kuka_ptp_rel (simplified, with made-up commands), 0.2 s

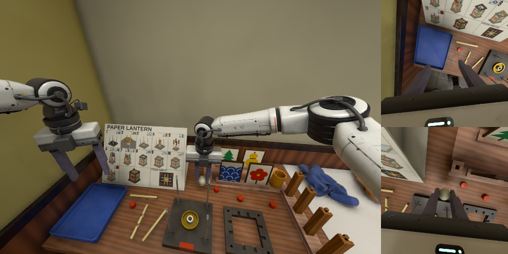R joints 100 30 -116 84 -79 70 -110, 523 -178 887, 1 0 -100, -35 -94 0, 30. L joints 119 29 -123 78 -61 80 -141, 540 200 1027, 0 0 -100, 0 -100 0, 80. Torso joints 379. Base. Camera 157 -25 1373, 83 -23 -50, -27 -96 0

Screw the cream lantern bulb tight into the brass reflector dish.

R: PTP_REL {A1 0.93, A2 -0.38, A3 0.54, A4 6.13, A5 -1.40, A6 -0.15, A7 -11.30}
R: GRIP(28.0)
L: PTP_REL {A1 0.06, A2 0.01, A3 0.01, A4 0.05, A5 0.01, A6 0.03, A7 0.04}
